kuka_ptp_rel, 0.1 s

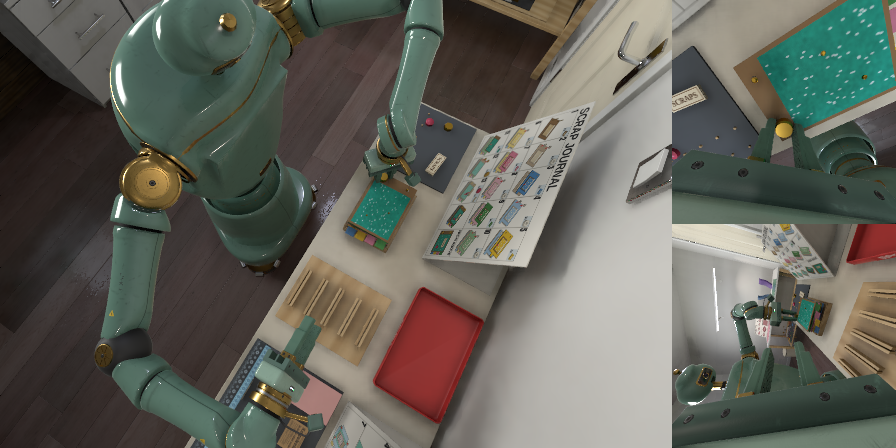R joints 71 68 -43 81 -62 107 136, 523 -317 223, -3 98 -21, 39 -18 -90, 30. L joints 128 27 -116 111 -99 83 -169, 481 100 74, -1 0 -100, -67 -74 0, 24. Torso joints 186. Base. Camera 577 -313 920, -16 27 -95, 87 50 0

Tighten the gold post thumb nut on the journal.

L: PTP_REL {A1 -0.01, A2 0.00, A3 0.02, A4 0.00, A5 -0.01, A6 0.01, A7 0.08}
L: GRIP(38.1)
